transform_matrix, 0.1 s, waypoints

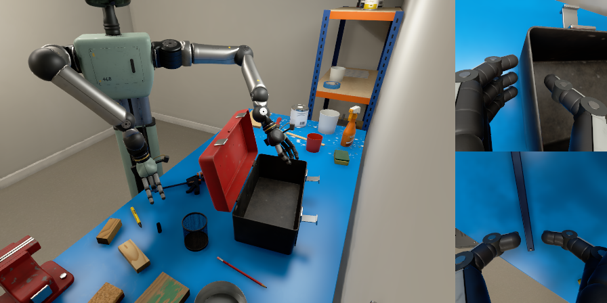R 467 91 22, 8 23 -97, 100 2 9, 23, tips 0 -21 129, 23 102 129, 0 19 130, -23 103 129. L 555 653 115, 60 37 -71, 69 -69 22, 33, tips 0 26 145, 23 -24 147, 0 -25 147, -23 -24 147. Camera 1376 138 714, -82 24 -51, 28 96 0
right matrix: -0.036 0.996 0.079 0.467 0.974 0.017 0.226 0.091 0.224 0.085 -0.971 0.022; gripper: 0.023; thumb: 0.000 -0.021 0.129; index: 0.023 0.102 0.129; middle: 0.000 0.019 0.130; ring: -0.023 0.103 0.129
left matrix: 0.411 0.689 0.597 0.555 0.620 -0.691 0.371 0.653 0.668 0.217 -0.712 0.115; gripper: 0.033; thumb: 0.000 0.026 0.145; index: 0.023 -0.024 0.147; middle: 0.000 -0.025 0.147; ring: -0.023 -0.024 0.147

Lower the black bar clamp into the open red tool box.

right matrix: 0.041 0.996 0.076 0.468 0.969 -0.058 0.240 0.090 0.243 0.064 -0.968 0.039; thumb: 0.000 -0.022 0.129; index: 0.023 0.103 0.129; middle: 0.000 0.019 0.131; ring: -0.023 0.103 0.128
left matrix: 0.411 0.690 0.596 0.553 0.620 -0.691 0.372 0.652 0.668 0.216 -0.712 0.133; gripper: 0.034; thumb: 0.000 0.027 0.145; index: 0.023 -0.025 0.147; ring: -0.023 -0.025 0.147
